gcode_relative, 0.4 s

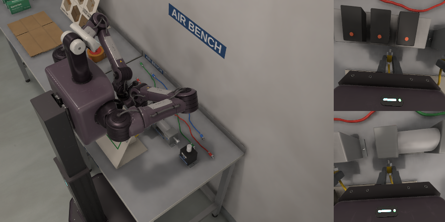R 322 -20 52, 17 0 -98, -1 -100 0, 16. L 321 140 51, 22 0 -98, -1 -100 0, 16. Base. Camera -245 -933 1513, 38 50 -78, 80 -60 1

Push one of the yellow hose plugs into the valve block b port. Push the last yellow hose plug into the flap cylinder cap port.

T1 G91 G1 X6.8 Y-2.5 Z0.1 A0.0 B0.0 C0.0 S0.0
T2 G91 G1 X7.5 Y-0.8 Z1.2 A0.0 B0.0 C0.0 S0.0
